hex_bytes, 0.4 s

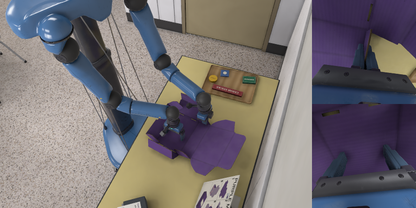R -44 1414 788, 0 100 0, -85 0 53, 92. L 137 1383 848, 7 100 3, 52 -6 85, 8. Base. Camera 2189, -9 81 58, 99 11 0

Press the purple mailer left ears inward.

800800800800800800013A7F7C47D978975B5DBEF6800800800
